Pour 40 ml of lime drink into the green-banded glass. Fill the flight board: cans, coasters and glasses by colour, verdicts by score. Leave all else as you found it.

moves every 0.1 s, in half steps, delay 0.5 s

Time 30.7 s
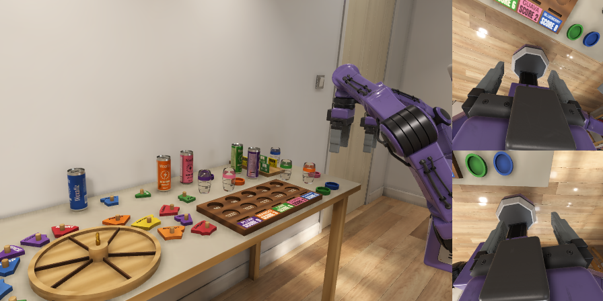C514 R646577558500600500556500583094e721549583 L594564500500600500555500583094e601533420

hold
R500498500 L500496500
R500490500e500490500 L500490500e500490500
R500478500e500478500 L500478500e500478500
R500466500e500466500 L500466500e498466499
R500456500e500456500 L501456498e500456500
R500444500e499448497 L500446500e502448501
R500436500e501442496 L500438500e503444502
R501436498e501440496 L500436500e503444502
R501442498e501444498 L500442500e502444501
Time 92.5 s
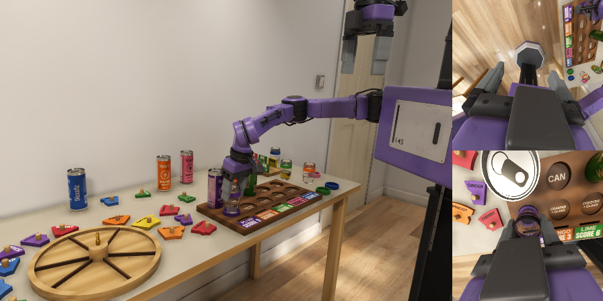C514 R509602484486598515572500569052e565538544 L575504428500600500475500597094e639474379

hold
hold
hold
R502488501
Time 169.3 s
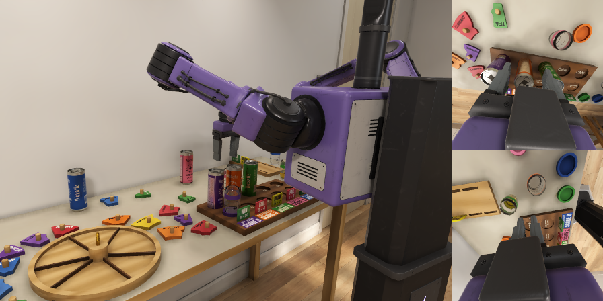C514 R580580576500600500569500428015e646490537 L501580522495600506572499569068e468504446

L406500600516500516500
L408500600516500516500
L414506591514500515500
L435518567512500511500
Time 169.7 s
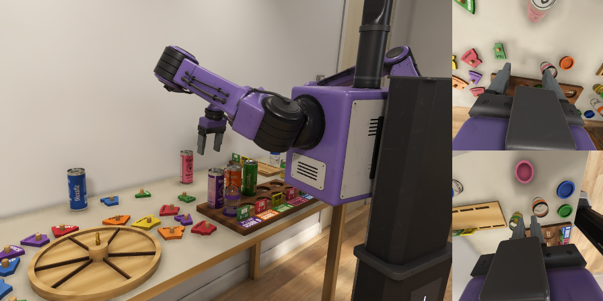C514 R590580587500600500569500428015e651494538 L485580539487598514572500569068e471505453

L461530539
L484526516
L496516507
hold
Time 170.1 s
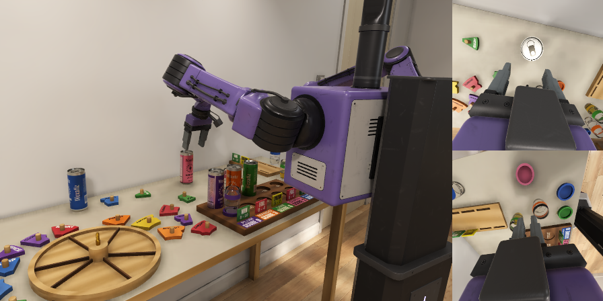C514 R591580587501600500569500428015e651494538 L469580556479595522572500569068e475510462

hold
hold
hold
L506528499500500500507
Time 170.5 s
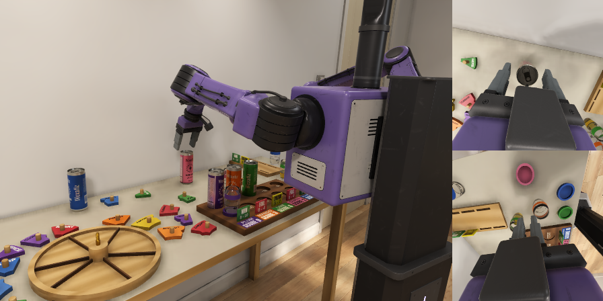C514 R591580587501600500569500428015e651494538 L461583565475593526572500569068e478516468

L511556498
L512580496
L507584497
L501574498
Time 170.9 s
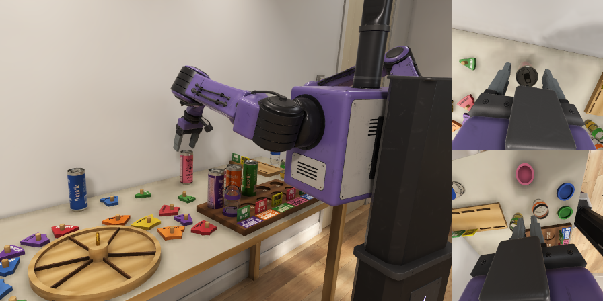C514 R591580587501600500569500428015e651494538 L461584565475593527572500569068e478516468

L501560498
L501538498
hold
hold
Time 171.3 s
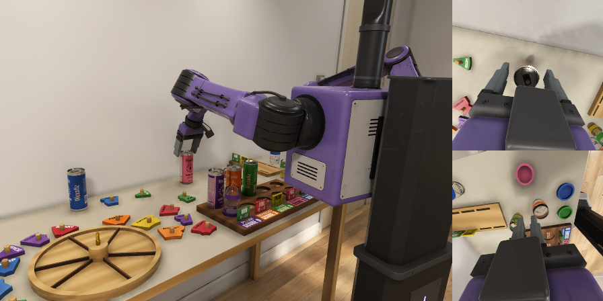C514 R591580587501600500569500428015e651494538 L462589565475593527572500570075e478519469

hold
L500472500
L500444500
L499416502
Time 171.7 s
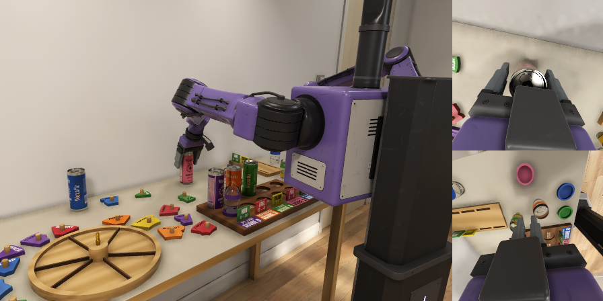C514 R591580587501600500569500428015e651494538 L462602564475593527572500570075e479525470

L500408500
L500420500
L500440500
L500468500
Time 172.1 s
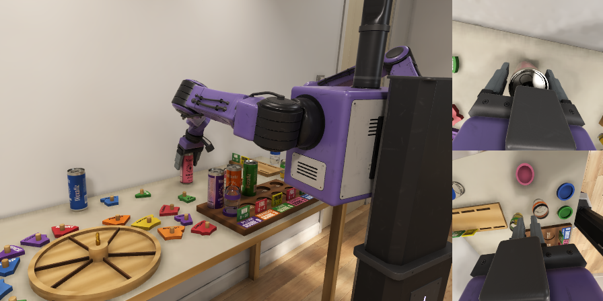C514 R591580587501600500569500428015e651494538 L462602564475593527572500569075e479525470

hold
L500496500
hold
hold
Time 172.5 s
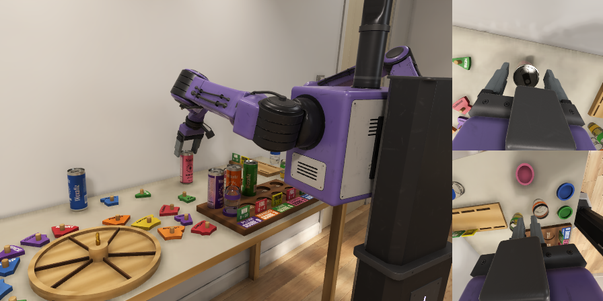C514 R591580587501600500569500428015e651494538 L462588565474593527572500569075e478518468

L498528499
L498556499501498503500
L499582497
L498584499
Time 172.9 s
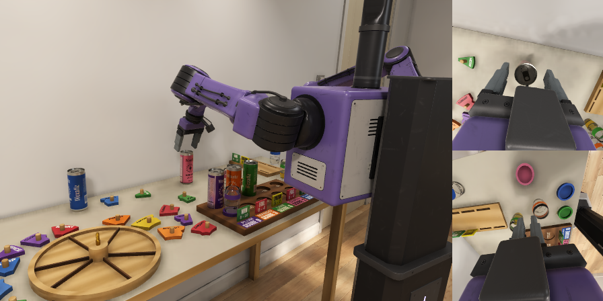C514 R591580587501600500569500428015e651494538 L462584565475593527572500569075e478516468

L501576498500500500500
L500560500
L500538500
L500518500
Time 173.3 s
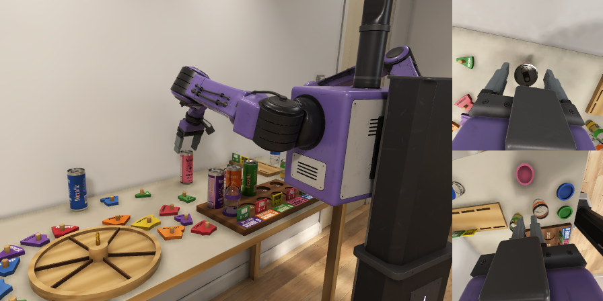C514 R591580587501600500569500428015e651494538 L462588564474593527572500570075e478518468

hold
hold
hold
L500498500500500500494
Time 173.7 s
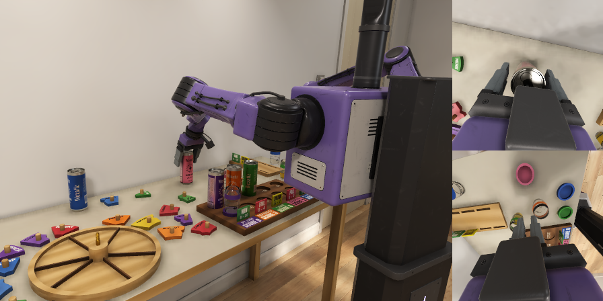C514 R591580587501600500569500428015e651494538 L462601564473593527571500570075e479524470

hold
L500498500500500500494
hold
L500500500500500500494
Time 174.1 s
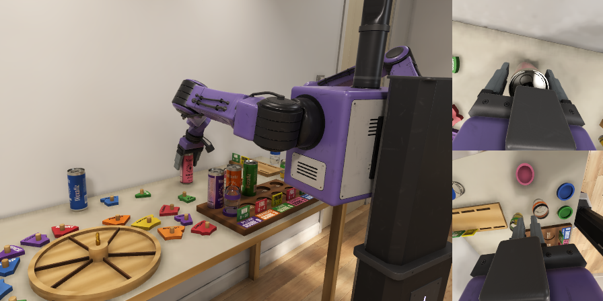C514 R591580587501600500569500428015e651494538 L462603564473593527571500570075e479525470

hold
L500500500500500500494
hold
L500490500
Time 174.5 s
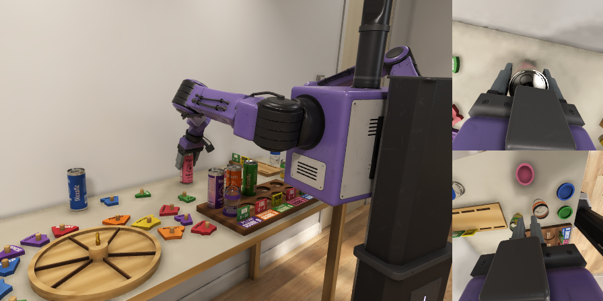C514 R591580587501600500569500428015e651494538 L462603564473593527571500570062e479525470

L500472500
L501442498
L504412498
L519394493
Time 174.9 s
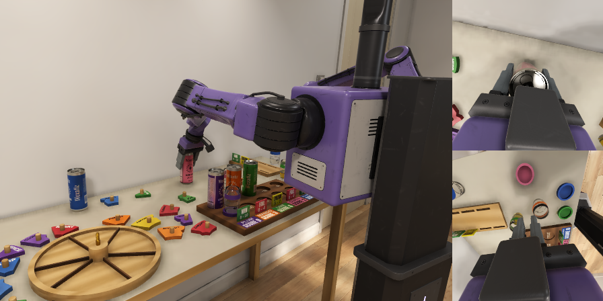C514 R591580587501600500569500428015e651494538 L462603564474593527571500570057e479525470

L542388488
L569406479
L597434471
L615464466
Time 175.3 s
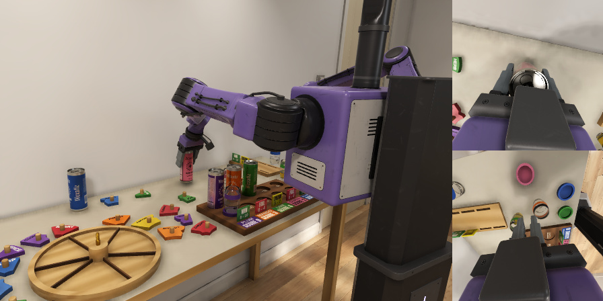C514 R590580588501600500569500428015e651494538 L462600565474593527571500570057e479523470

L626484464
L628496464
L630500462
L630500462
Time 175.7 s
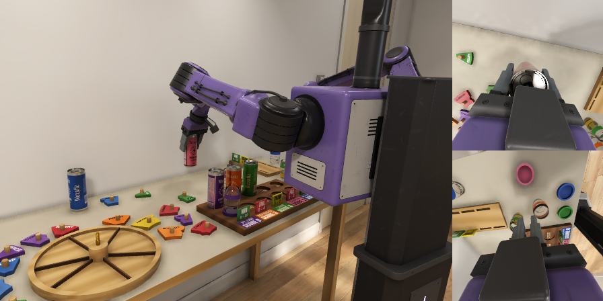C514 R590580587501600500569500428015e651494538 L468582563473593527571500570056e478513466

L630500462
L630500462
L630500462
L627502463
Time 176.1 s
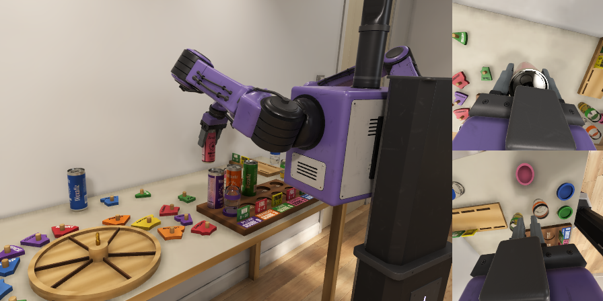C514 R591580587501600500569500428015e651494538 L487578557473592527571500570056e480505464

L627508463500502500500
L615530466
L597560471
L567584480
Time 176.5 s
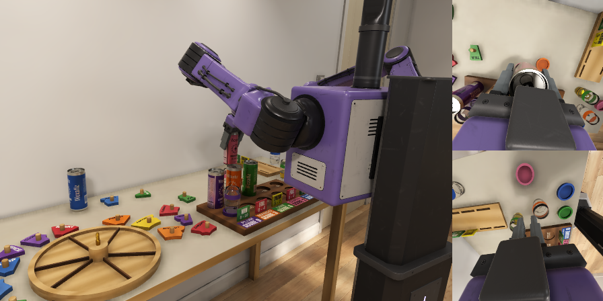C514 R591580587501600500569500428015e651494538 L509578551473593527571500570056e485501467

L537588489
L515570496
L504540498
hold
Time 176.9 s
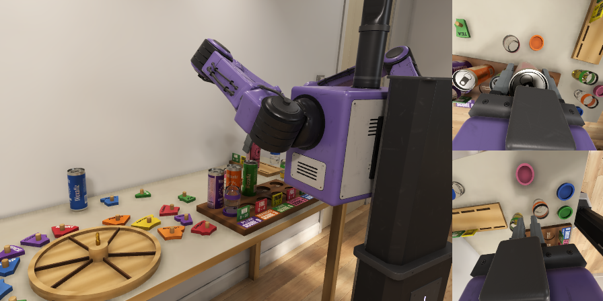C514 R591580587501600500569500428015e651494538 L530580545473592527572501570056e493499472

hold
hold
hold
L500502500
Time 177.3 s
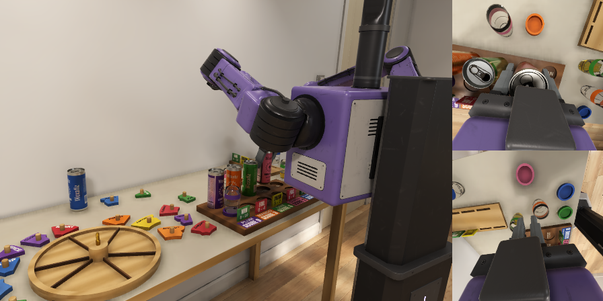C514 R591580587501600500569500428015e651494538 L539593543473593527572501570056e497505478

L501508498
L499516497
L499522497
L499522497
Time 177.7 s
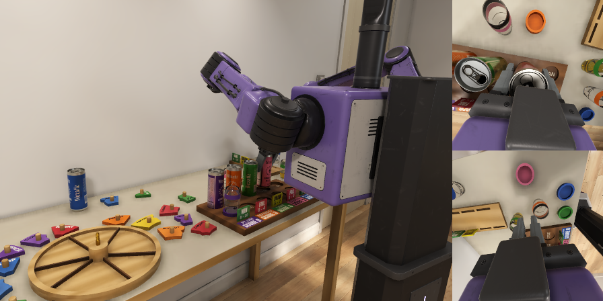C514 R591580587501600500569500428015e651494538 L539596543473593527572500570056e497506478

L500520500
L500512500
hold
hold
